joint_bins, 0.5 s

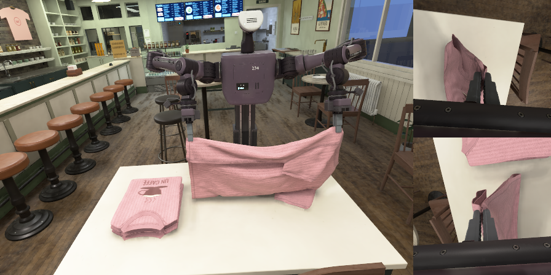R joints 122 54 -115 101 -75 6 43, 554 -276 352, 30 2 -95, -95 -6 -30, 4. L joints 127 62 -118 108 -78 4 48, 518 316 352, 30 3 -95, 95 6 30, 4. Torso joints 832. Base. Camera 1416 -132 752, -90 -8 -42, -6 100 -7

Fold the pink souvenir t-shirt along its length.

171 123 119 125 125 143 129 3 180 118 111 122 125 148 127 3 128 128 128 128
